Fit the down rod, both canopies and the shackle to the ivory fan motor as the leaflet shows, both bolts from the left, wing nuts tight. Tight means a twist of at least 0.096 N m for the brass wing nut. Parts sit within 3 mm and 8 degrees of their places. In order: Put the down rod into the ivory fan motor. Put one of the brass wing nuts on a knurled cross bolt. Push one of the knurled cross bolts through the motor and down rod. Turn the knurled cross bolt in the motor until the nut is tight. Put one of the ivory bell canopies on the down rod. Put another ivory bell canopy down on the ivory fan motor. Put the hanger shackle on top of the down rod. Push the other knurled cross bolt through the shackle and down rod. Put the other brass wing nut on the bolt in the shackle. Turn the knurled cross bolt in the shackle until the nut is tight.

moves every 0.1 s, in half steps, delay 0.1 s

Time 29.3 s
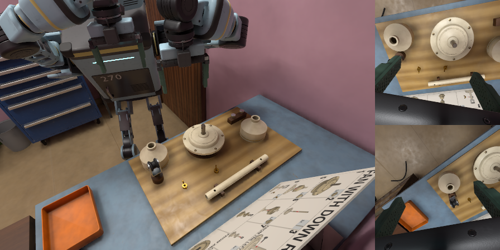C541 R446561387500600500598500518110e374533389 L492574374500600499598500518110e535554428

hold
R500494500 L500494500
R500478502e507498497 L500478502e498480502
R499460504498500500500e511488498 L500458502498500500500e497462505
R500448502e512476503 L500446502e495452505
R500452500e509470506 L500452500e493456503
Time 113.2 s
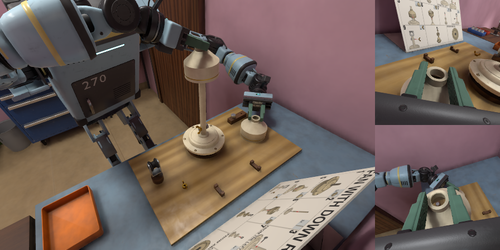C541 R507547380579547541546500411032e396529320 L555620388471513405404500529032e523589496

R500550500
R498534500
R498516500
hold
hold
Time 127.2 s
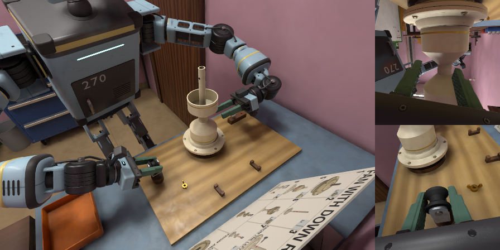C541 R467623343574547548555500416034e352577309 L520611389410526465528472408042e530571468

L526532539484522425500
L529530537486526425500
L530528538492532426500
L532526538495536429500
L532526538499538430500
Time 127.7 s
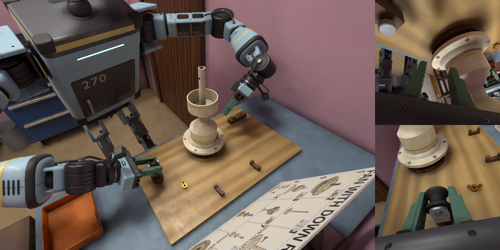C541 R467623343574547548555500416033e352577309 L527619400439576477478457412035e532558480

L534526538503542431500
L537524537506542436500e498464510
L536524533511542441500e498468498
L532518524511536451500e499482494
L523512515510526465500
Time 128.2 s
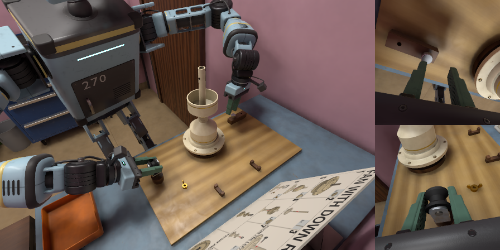C541 R467623343574547548555500416033e352577309 L536626409487599496430488430035e532549484

L512508509506514481500
L505504503504506493500
hold
hold
hold
L500512500
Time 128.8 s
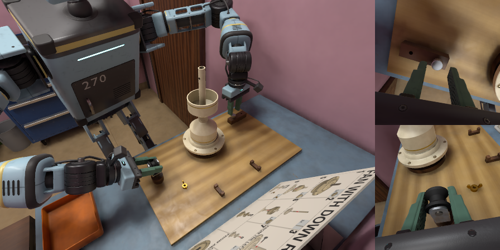C541 R467623343574547548555500416033e352577309 L539628411500600501422500437035e531548483

L500526500
L500532502
L500530502
L500518500
hold
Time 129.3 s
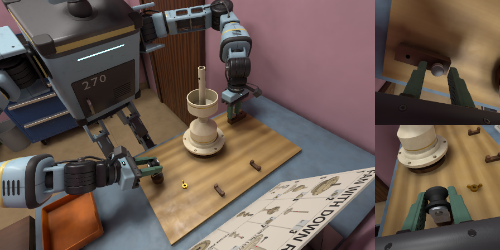C541 R467623343574547548555500416033e352577309 L539633411499600501422500437035e532550482

hold
L500500500500500500465
hold
hold
hold
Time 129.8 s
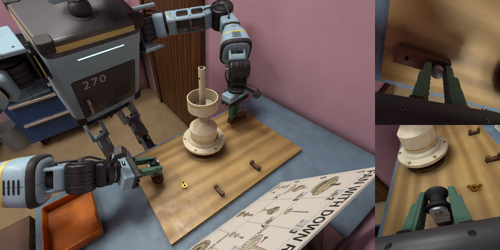C541 R467623343574547548555500416033e352577309 L539634411499600500422500437019e532551482

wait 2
R500492500 L500494500
R500482500 L500484500
R500468500 L500468500
R503454503 L500456500
R511438515 L497448495495506505500
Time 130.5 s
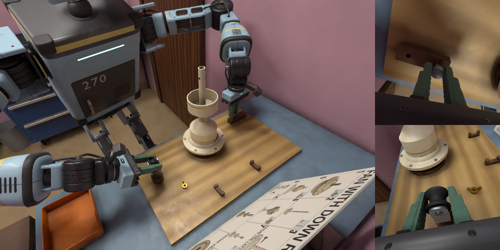C541 R467619343574547548555500416033e352575308 L539631411499600501423500437018e532550483

R522426528e525444489 L494446490489516512500
R536414541 L489446485481528520500
R549406548 L486446478473538529500
R554400553500498500500 L481446473464544531500
R556398552500496500500 L481446473460546530500e498508518
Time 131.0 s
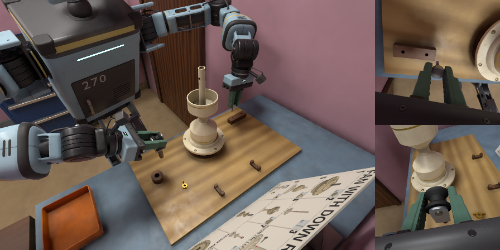C541 R474599352574547548555500416033e360560306 L536616408484598489413481454018e531548488

R556396552 L479444473455546527500e499510512
R556396552 L479442473451544526500e500516510
R554396551500498500500 L477442474448542523500e500520510
R557396550 L477440474446540521500
R555396547502498498500e558442532 L478442472445536518500
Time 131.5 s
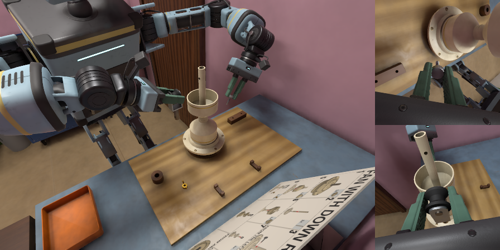C541 R489571366573547550557500418033e378541310 L531601400452580464413450507018e531551492

R555394547500498498500 L478440472441534517500
R553398547500498500500 L478440472437530515500
R552408542500498500500 L477442474435526514500
R542430532500498498500 L477440476433522514500
R530460521 L477440476434518512500
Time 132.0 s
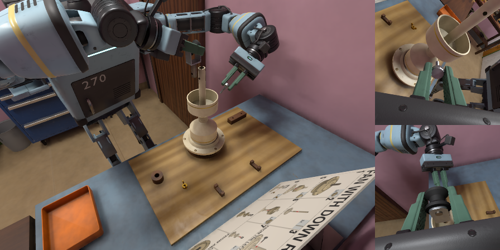C541 R504544378571547552559501419033e394527320 L525585393428545447430458558018e531558492

R516486510 L473442475434512510500
R505502503 L473446475437508508500
L472456479447504509500
L473468482462502506500e500516492
L479484485479500503500
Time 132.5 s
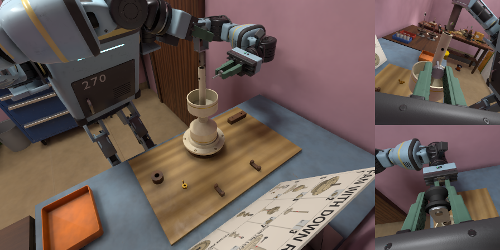C541 R508540381571546552559500419033e398526323 L518570387420505440440493580018e530567490

L486494491
L491498496
hold
hold
hold
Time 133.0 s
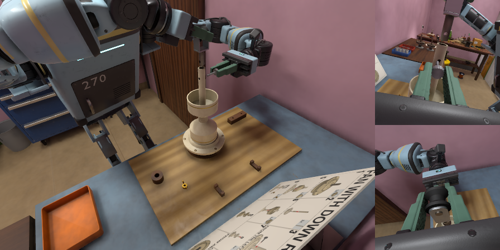C541 R508540381571546552559500419033e398526323 L515568385420499440440499580018e530568489

R500502500
R500508500
R498512500
R498510498
R498508498
R500508500
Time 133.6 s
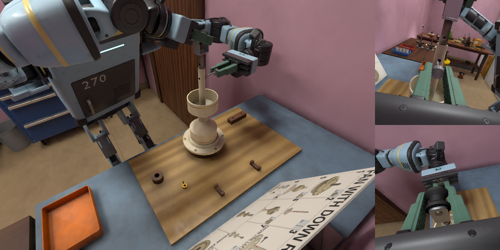C541 R508542381572546552559500419033e398527322 L515568385420499440440499580018e530568489

R500508500
R500508500
R500510500
R500510500
R500512500
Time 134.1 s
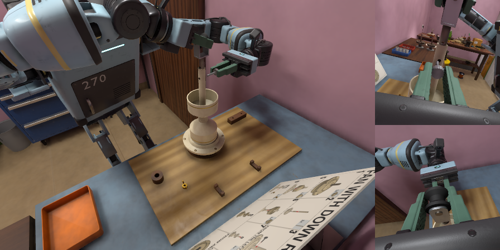C541 R508544381572546552559500419033e398528322 L515568385420499440440499580018e530568489

R500500500
hold
hold
hold
hold
hold
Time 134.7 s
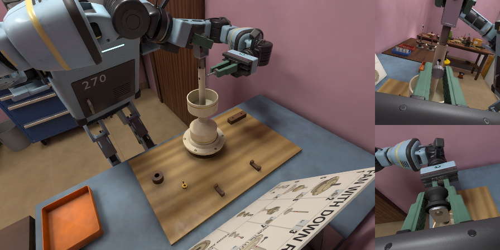C541 R508544381571546552559500419033e398528322 L515568385420499440440499580018e530568489

R500492500
R500484500
R500482500
R500484500
R500488500
hold
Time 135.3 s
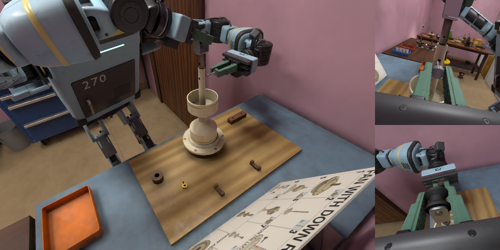C541 R508541381571546552559500419033e398527322 L515568385420499440440499580018e530568489

hold
hold
R500502500500502500500
R500506502
R500508502500502500500
R500508500
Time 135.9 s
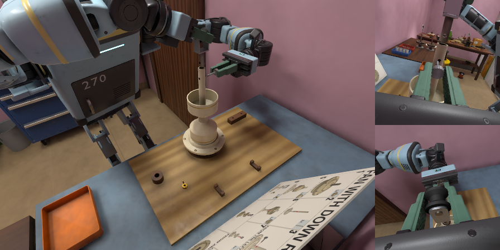C541 R508541381572546552558500419033e398526323 L515568385420499440440499580018e530568489

R498508500
R498510500
R500510500
R500508500
R500508500
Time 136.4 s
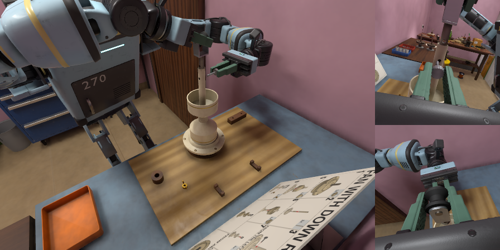C541 R508543381572547551558501418033e398527322 L515568385420499440440499580018e530568489

R500510500
R500512500
R498510500
R498510500
R500512500
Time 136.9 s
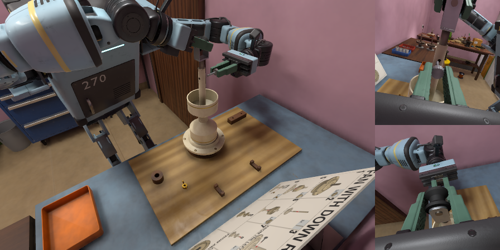C541 R508546381572546551558500418033e398528322 L515568385420499440440499580018e530568489

R500512500
R500510500
R500510500
R500512500
R500510500
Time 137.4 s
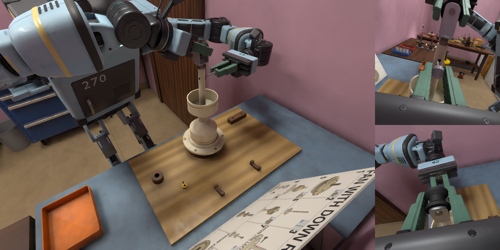C541 R508549381572546551558501418033e398529321 L515568385420499440440499580018e530568489

R500510500
R500510500
R500510500
hold
hold
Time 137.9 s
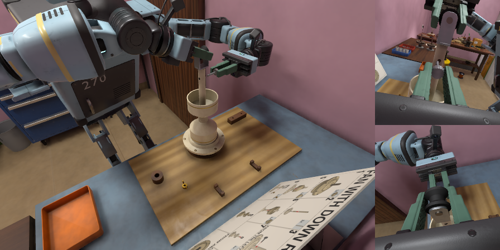C541 R508552381572546551558500418033e398530321 L515568385420499440440499580018e530568489

hold
L498500500500502500500
L493500496498506502500
L491498496497508503500
L491500496
L491500496
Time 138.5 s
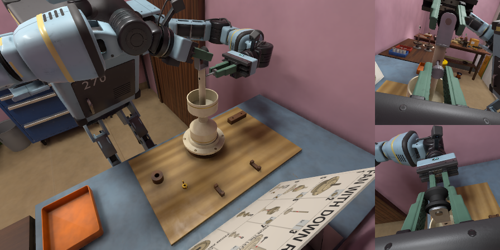C541 R508552381572546551558500418033e398530321 L514568384418497443443500582018e531568487

L493500496
L493500496
L491500494
L491500494
L491498494
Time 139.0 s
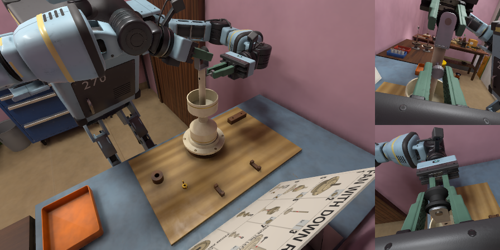C541 R508552381572546551558500418033e398530321 L511568383418497443443499582018e531569487

L491498494
L491500494
L491500494
L491500494
L491500494
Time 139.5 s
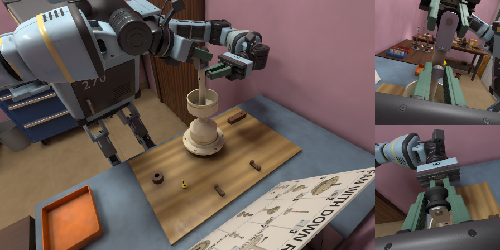C541 R508552381572546551558500418033e398530321 L509568381418497443443500582018e531569486

L489500493
L489500493
L491500494
L493500496
hold
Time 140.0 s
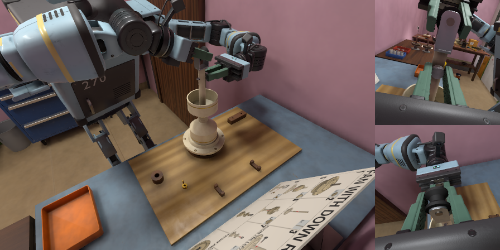C541 R508552381572546551558500418033e398530321 L506568380418497443443499582018e531569485

hold
R500500500
hold
R500500500500500500517
hold
hold
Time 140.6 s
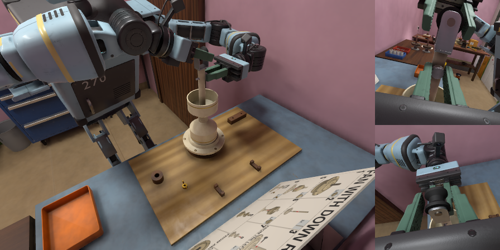C541 R508552381572547551558501418050e398530321 L506568379418497443443499582018e531569485

hold
R496500499
R491496494
R482488488
R472480479
R462482469 L500498500
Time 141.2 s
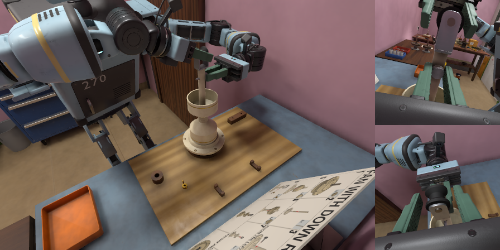C541 R506551380572547551558501418050e396530320 L506568379418497443443499582018e531569485

R454496459
R454522449500500500503
R456554439
R462586432499500504494e448558468
R470606432496500509500e462554477
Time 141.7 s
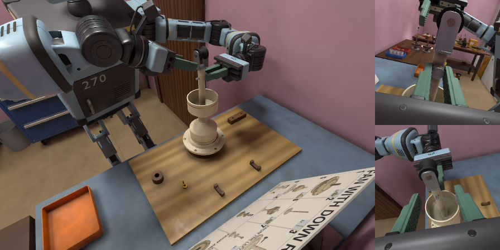C541 R495555368572546551558500418053e383536312 L506568380418497443443499582018e531569485

R478622436489502520500e482540488
R483630439482504535500e504514499
R483640439475506550500e532490511
R483638439468508558500
R485634439466510562500
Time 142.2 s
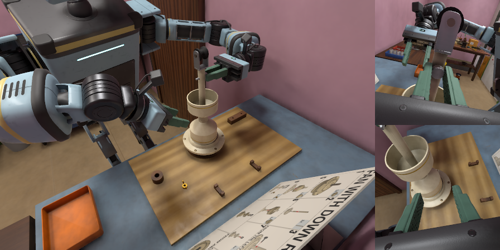C541 R488588350559569542555504417047e381543310 L506568379418497443443499582018e531569485

R485640441463512563500
R489634446462512561500
R498626456463512555500e609520563
R503602470470510542500
R505568485479506528500
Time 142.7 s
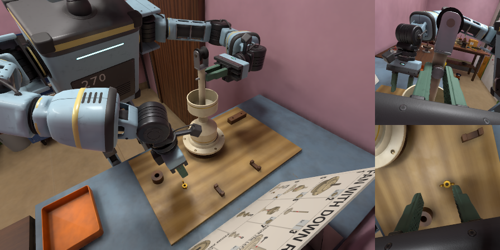C541 R485624336514598511544504410047e405544322 L506568379418497443443500582018e531569485

R505538495487504513500
hold
R502504500
R502500500500500500500
hold
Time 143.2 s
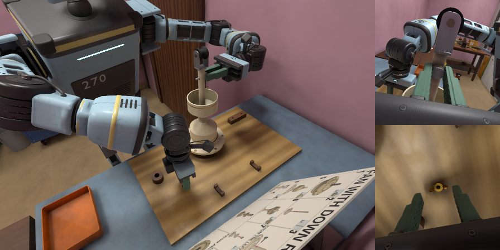C541 R486634333501600501540500409047e414549328 L506568379418497443443500582018e531569485

hold
R500514500500498500500
R502526498
R502534498
R500530498
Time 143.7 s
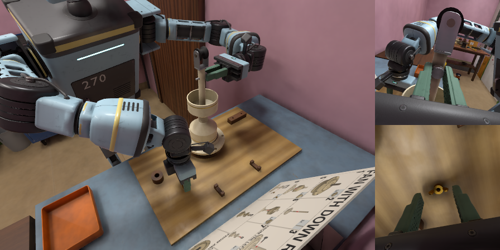C541 R486637333500600501541500409047e415551329 L506568379418497443443499582018e531569485

R498518500
R500506500
hold
R500500500500498500460
R500498500500498500460
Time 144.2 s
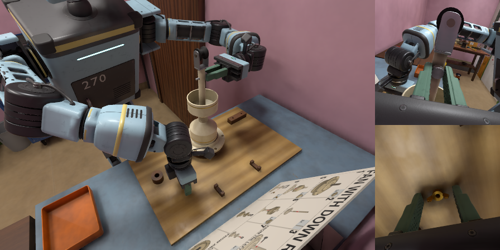C541 R486641333500600501541500409047e416554329 L506568379418497443443500582018e531569485

R500498500500500500460
R500500500
hold
hold
R500492502
R499482504500500498500
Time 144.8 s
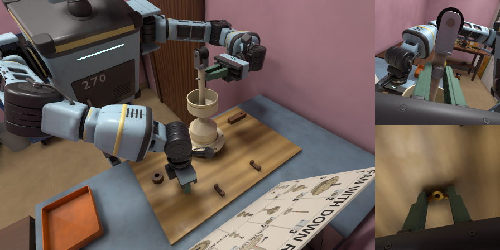C541 R486641333500600501542500409032e416554329 L506568379418497443443499582018e531569485

R492466517507498489500
R482452535515496481500
R473436555522496468500
R471424573528494457500e404454442
R471414584534492450500e397464446
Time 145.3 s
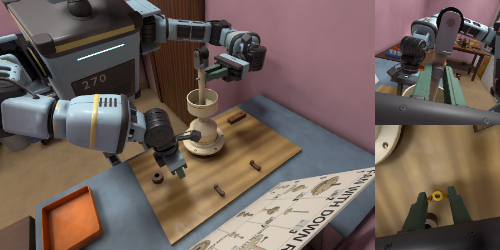C541 R482628342519597512544502410032e405546321 L506568379418497443443499582018e531569485

R474406586536492449500e396484452
R479400583535492446500e406496462
R486396581533492446500e418506471
R497388575533494444500e431510478
R505386569533494444500e452512487
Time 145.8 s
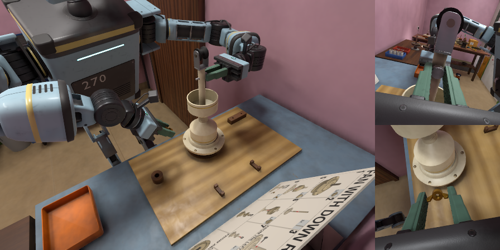C541 R477602364559570540553505415032e380540310 L506568379418497443443500582018e531569485

R520384558531494443500e468520489
R535386543531496443500e491544494
R555404521531498445500e513550497
R569420501528498447500e539526507
R572450491522500458500e553514512
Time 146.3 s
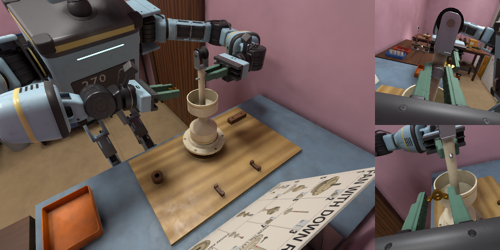C541 R486573375581520556557500418032e374547308 L506568379418497443443500582018e531569485

R564474490515500471500e549518511
R544490494508500483500
R523496499
hold
R502500500500502500500
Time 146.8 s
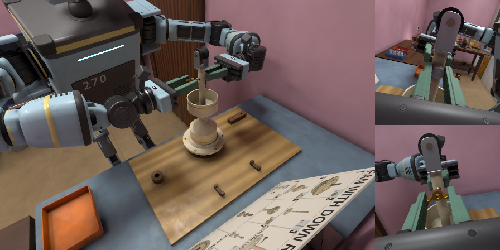C541 R498568374582499557557496418032e385550310 L506568379418497443443499582018e531570485

hold
hold
R500502500
R503502503502500498500
R507502504
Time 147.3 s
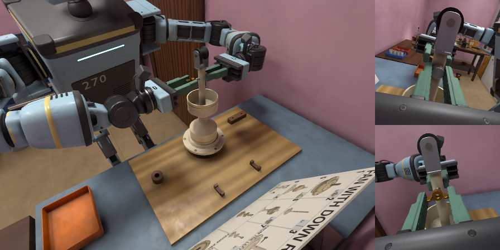C541 R498568374582498557557496418032e385551310 L506568379418497443443500582018e531570485

R509502504
R509500504
R507500506
R507500506
R507500504
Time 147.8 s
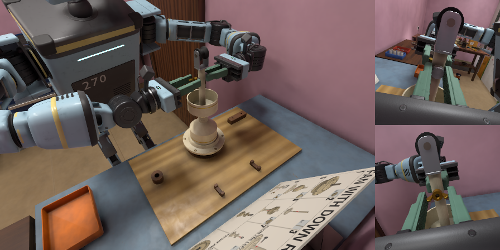C541 R500568376582497557556497418032e387552311 L506568379418497443443499582018e531570485

R507500504
hold
hold
hold
hold
R502500500500502500500 L498500500500502500500
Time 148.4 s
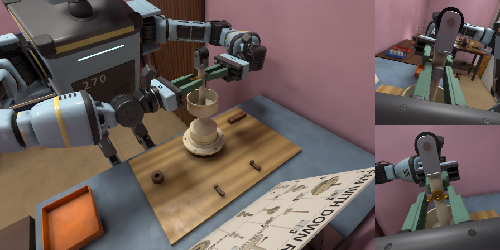C541 R501568376582497557557497418032e388553312 L506568380418497443443499582018e531570485

R502500500500506500500 L498500500500506500500
R500500498500508500500e494534499 L497500497500508502500
R498500498500508500500e494518499 L497500497498508502500
Re498496500 L496500499498506502500
R500502500502504502500e502484500 L498502500494506499500
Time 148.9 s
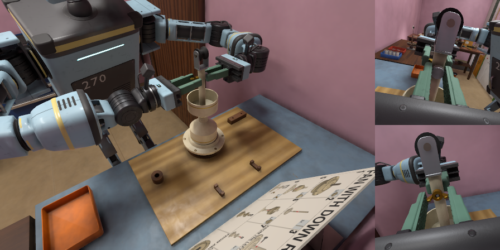C541 R501568376585498552552497415032e387558311 L506568379415496448448500585018e531570482

R500500500516504512500e502490500 L498500500466504480500
R500500500532502522500 L498500500433502460500
R500500500542500524500 L498500500416502453500e497518487
R502500500544500524500 L498500500415502450500
R502500500544500524500 L498500500415500450500
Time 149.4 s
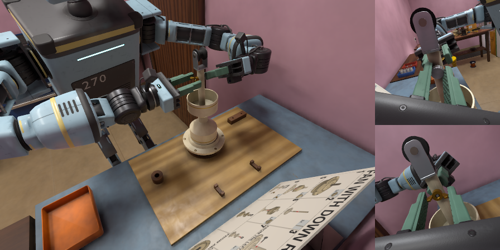C541 R501568376586498550549525417032e387558311 L506568379412496452457553573018e530573479

R500500500541500526500 L498500500415500450500
R500500500541500526500 L498500498414502452500e494520488
R500500498540500523500 L498500498418500455500
R502500498524500514500 L498500498449500472500
L498500498479500491500
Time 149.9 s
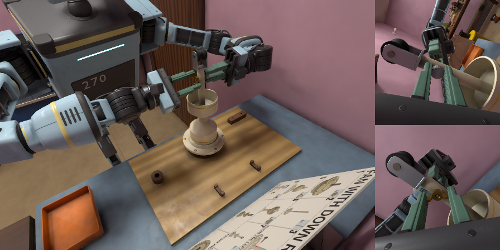C541 R501568376586498550540563434032e386563311 L506568379411500454493599513018e529578476

R500502500502502500500 L498500498496500499500
hold
R500502500500500500500
hold
hold
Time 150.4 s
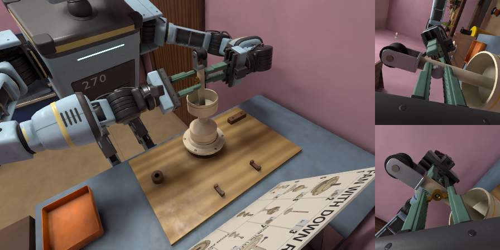C541 R501568376587498550539565434032e386563311 L506568379411500454495599509018e529579476

L498500500500500502514
L498500500500500502507
hold
R502500500
R500500500496500499500 L498498498509500504500
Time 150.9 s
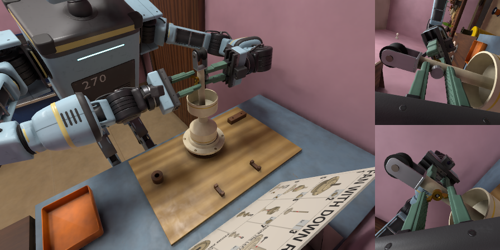C541 R501568376587498550539564434032e386563311 L506568379411499454495600509026e529579476

R500500500480500489500 L500498500542500524500
R500500500462500479500 L502498502576500546500e506478512
R500500500454500475500 L502498502594500556500
R500500500453500473500 L502498500598500557500
R500500500453500473500e504480501 L502500500598500557500
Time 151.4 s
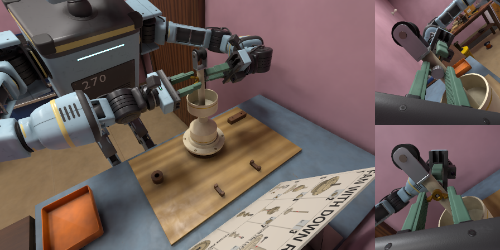C541 R501568376587498550547538420032e386560311 L506568379412497453466573559025e530575478

R500500500453500473500 L502500500598498557500
R500500500454500475500e504472501 L502500500598498557500e505470515
R500500500455500473500e507472504 L500500500598500557500
R500500500453500473500 L500500498596500556500
R500500498453500473500 L500502498598500557500
